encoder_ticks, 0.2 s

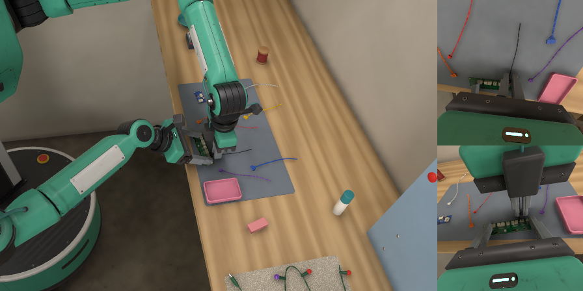R joints 74 -2 -91 83 -149 44 53, 613 292 16, 52 66 -54, 78 -62 0, 85. L joints 106 43 -120 86 -75 73 86, 656 301 18, -2 -1 -100, 74 -68 0, 7. Torso joints 502. Camera 921 -278 870, -25 56 -79, 84 53 10
2885,2021,1018,2989,351,2548,2653,85,3254,2532,685,3027,1191,2875,3021,7,502

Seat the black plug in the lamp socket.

2883,2018,1012,2980,363,2548,2648,85,3257,2534,684,3034,1192,2874,3055,7,502
